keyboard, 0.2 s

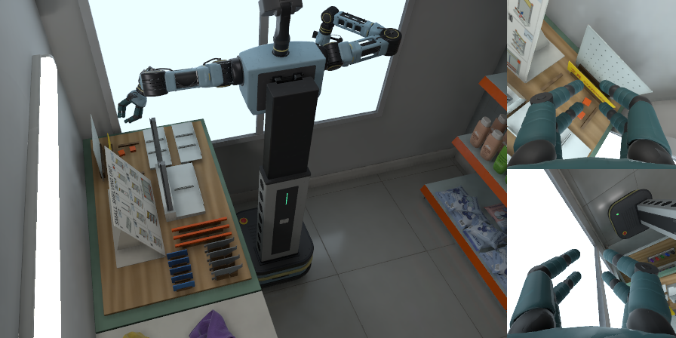R 343 1272 1961, -13 99 3, -23 -1 -97, 30, tips 19 -23 131, 19 24 131, -19 23 131, -19 -24 131. L -539 1351 1567, -57 71 -42, -79 -33 51, 21, tips 19 19 131, 19 -18 131, -19 -20 131, -19 19 131. Base. Camera 1611, 2 73 68, 100 -2 0

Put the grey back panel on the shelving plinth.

L> a17 f2 s5 i6 q5 l2 x2 index 0 -1 0 ring 0 1 1
